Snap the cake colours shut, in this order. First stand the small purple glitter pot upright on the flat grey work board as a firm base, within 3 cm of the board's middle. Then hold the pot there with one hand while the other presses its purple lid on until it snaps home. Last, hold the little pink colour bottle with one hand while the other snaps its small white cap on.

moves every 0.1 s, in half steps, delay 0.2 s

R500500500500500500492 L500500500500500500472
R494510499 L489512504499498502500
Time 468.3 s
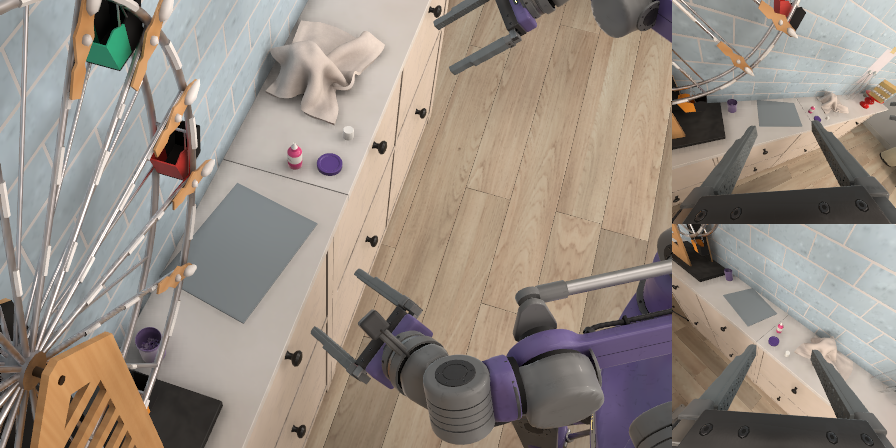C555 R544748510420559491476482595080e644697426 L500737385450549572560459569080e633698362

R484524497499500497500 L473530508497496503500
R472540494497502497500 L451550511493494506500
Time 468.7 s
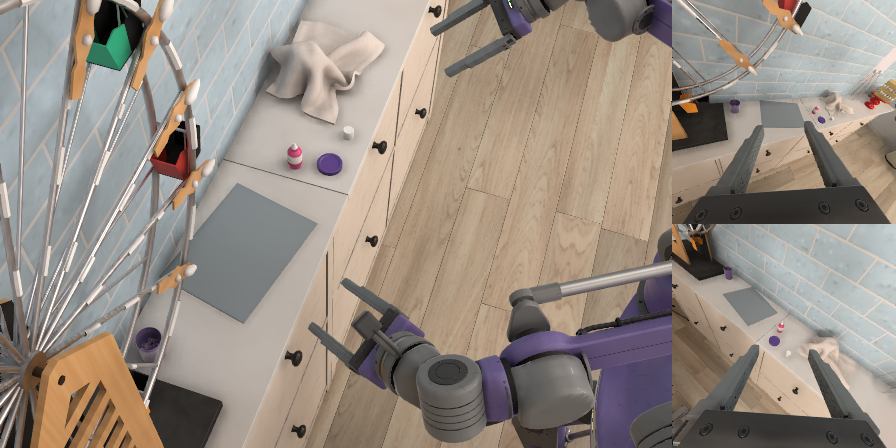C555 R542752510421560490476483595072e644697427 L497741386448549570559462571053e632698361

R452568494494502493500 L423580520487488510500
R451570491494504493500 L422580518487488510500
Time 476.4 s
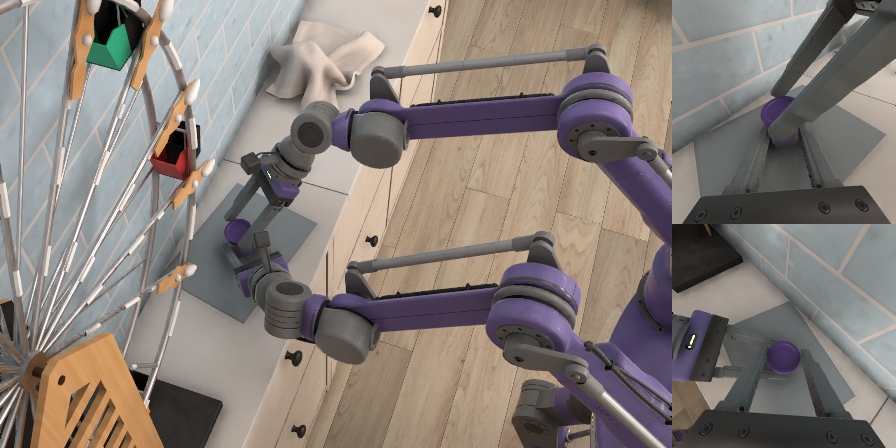C555 R457802454444578473456500590049e589721450 L458813456461548579590500544040e559726376

R498510499494500513500
R498514499497500507500
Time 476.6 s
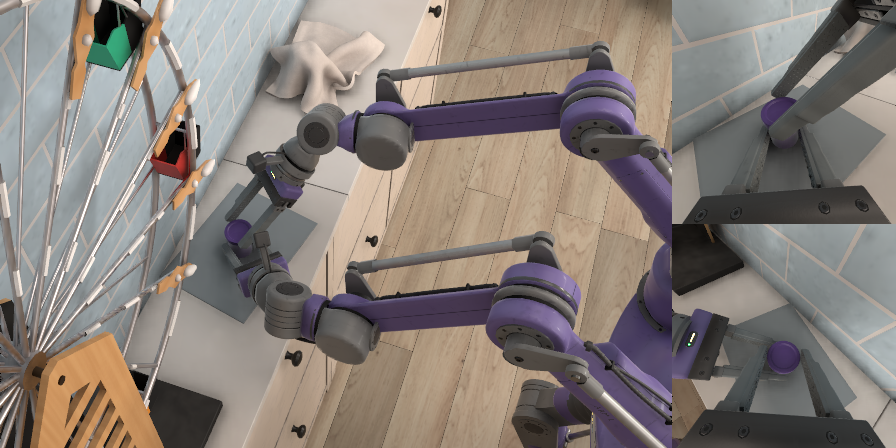C555 R457802454440574470456500590049e590721450 L458813456461548579590500544040e559726376

R498518499
R496520498
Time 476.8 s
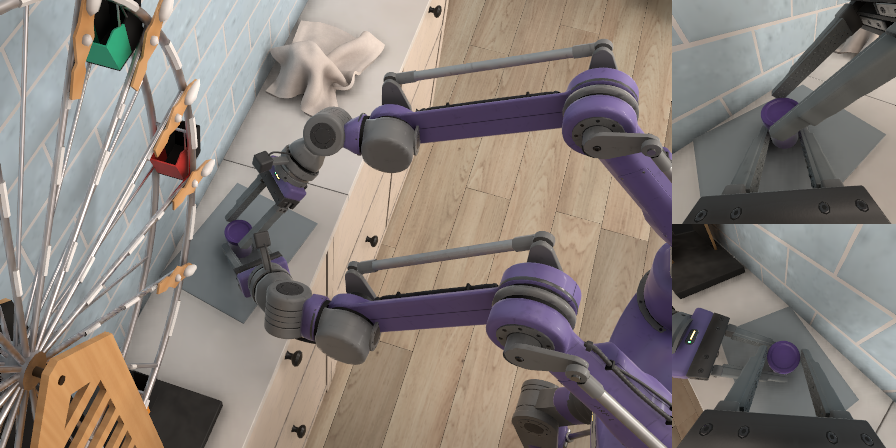C555 R457802454436570469456500590049e590720451 L458813456461548579590500544040e559726376

R498520499
R498518499
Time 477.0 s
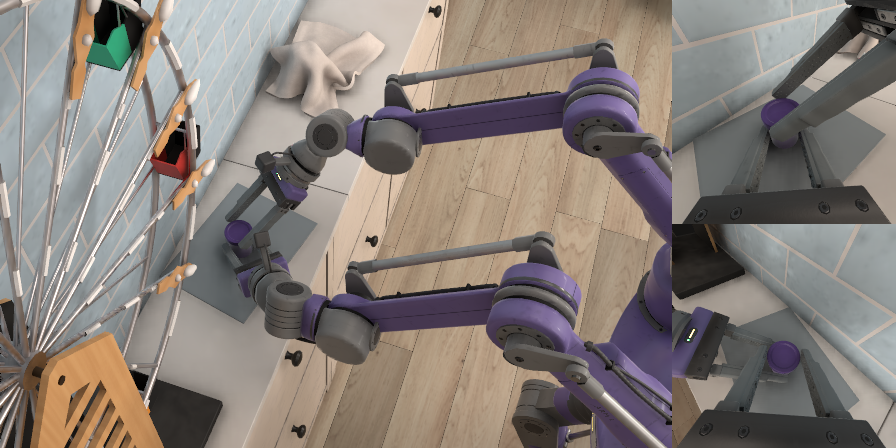C555 R457802454435569469456499590049e590720451 L458813456461548579590500544040e559726376

R498512499
R498504499
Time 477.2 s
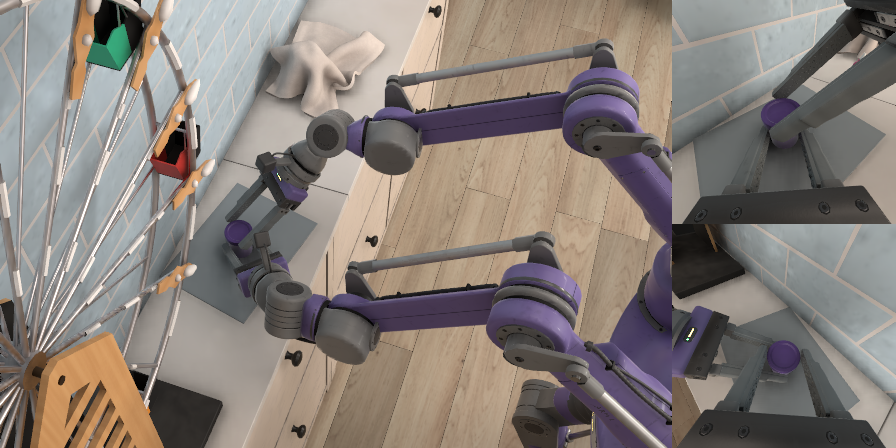C555 R457803454435569468456499590049e590720451 L458813456461548579590500544040e559726376

R498498499
R498496499
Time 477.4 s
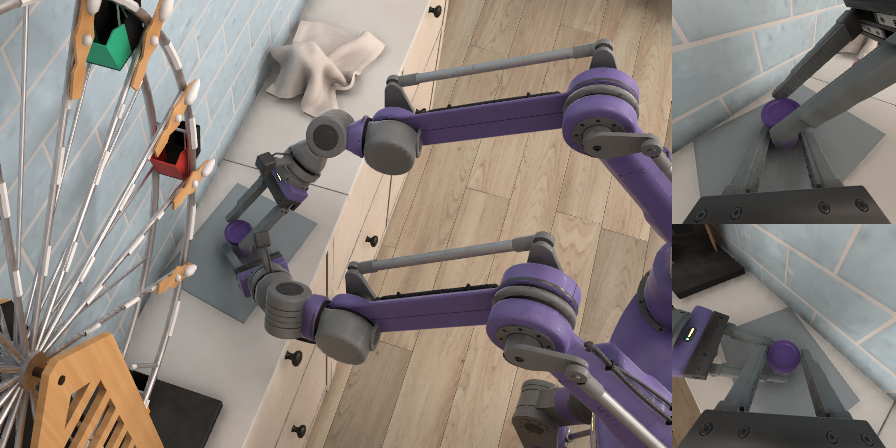C555 R457803454435570469456499590049e590720451 L458813456461548579590500544040e559726376

hold
hold
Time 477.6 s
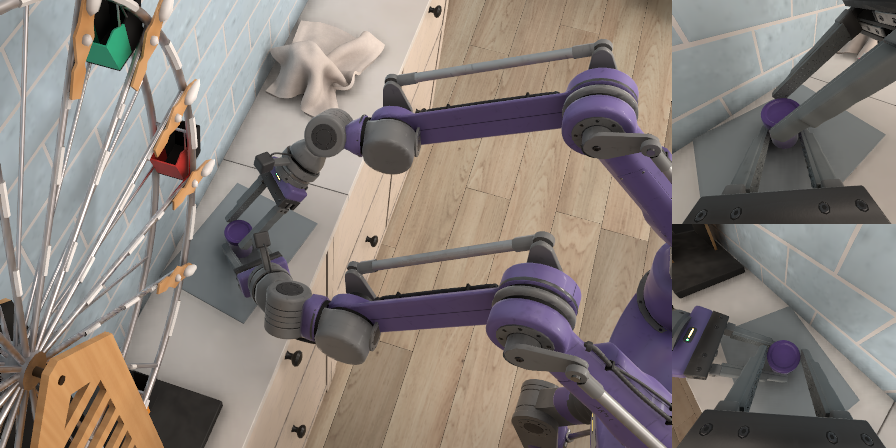C555 R457803454436570469456500590049e590720451 L458813456462548579590499544040e559726376

hold
R500500500 L500500500500500500500
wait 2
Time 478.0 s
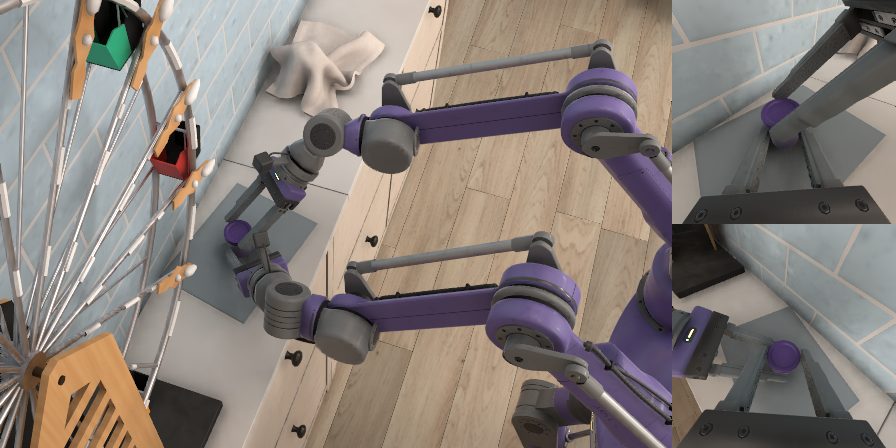C555 R457803454437571469456500590049e590720451 L458813456462548579590499544040e559726376

hold
R500500500500500500517 L500500500500500500523
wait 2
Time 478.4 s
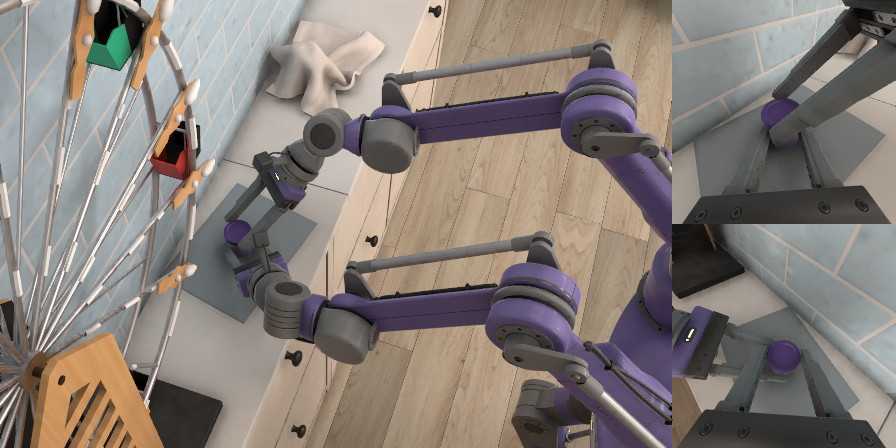C555 R457803454436571469456500590049e590720451 L458813456462548579590499544040e559726376

hold
R505492502 L502498495
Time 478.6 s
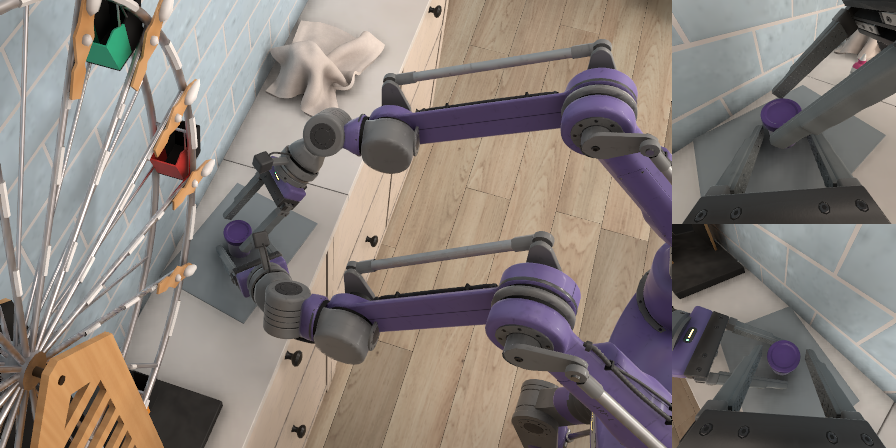C555 R457803454437571469456500590066e590720451 L458813456462548579590499544063e559726376

R518472508 L511488481499500502500
R536456523500502500500 L519474462497502501500
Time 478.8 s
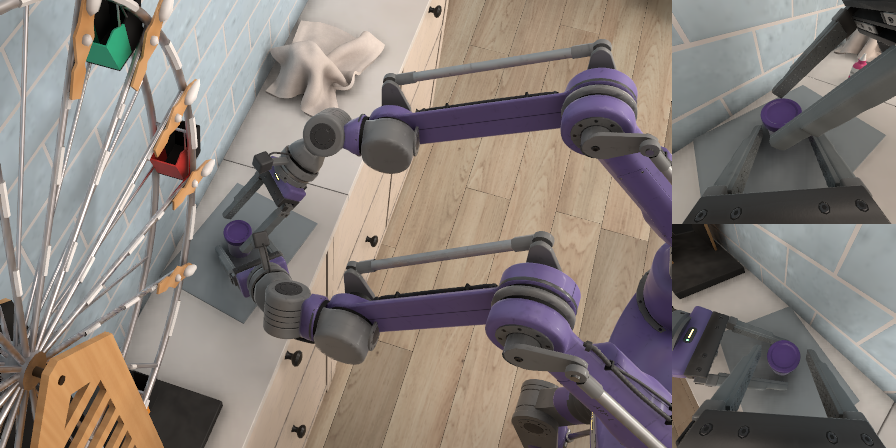C555 R457802454437571469456500590066e590720451 L458813456462548579590499544063e559726376

R557452543499506502500 L529460445
R571462562499512502500 L537452442496506498500
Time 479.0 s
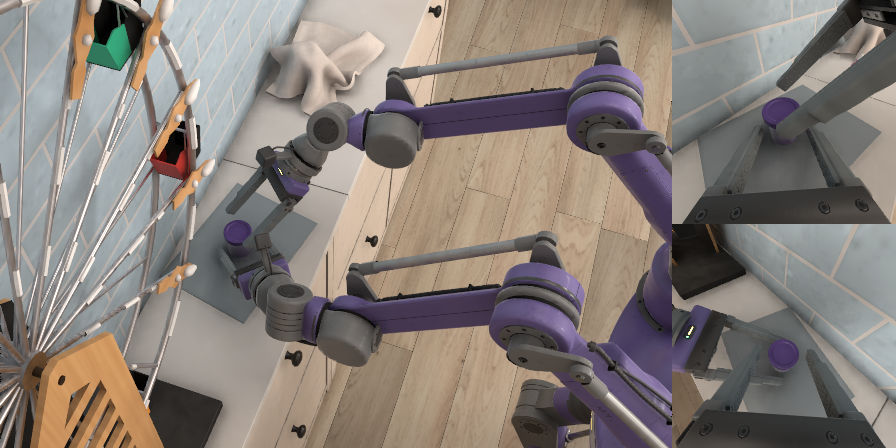C555 R460799455437571469456500590066e592719451 L459811454462548579590500544063e560724375

R577482574499518502500 L548446462495510498500
R575498582499522502478 L551448499495512498494
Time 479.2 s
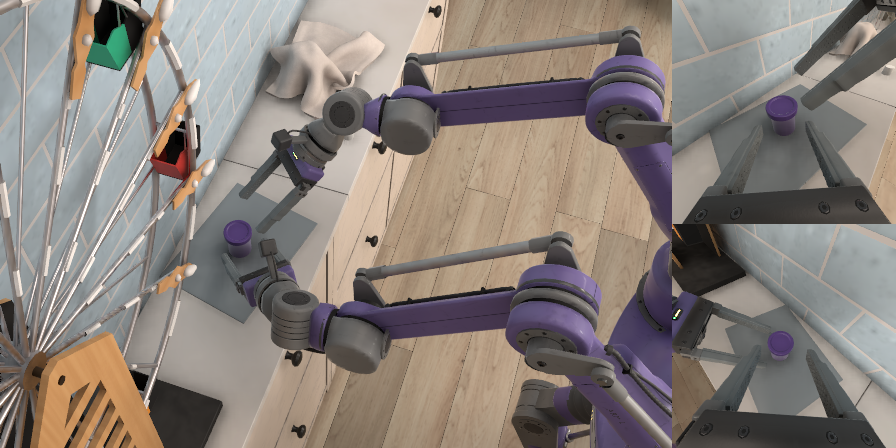C555 R466794461435570470458500591066e598714451 L462806447463549579590500543063e563720372

R576508586499522502500 L546464544494510499500
R576512586500522500500 L537480580494510499500
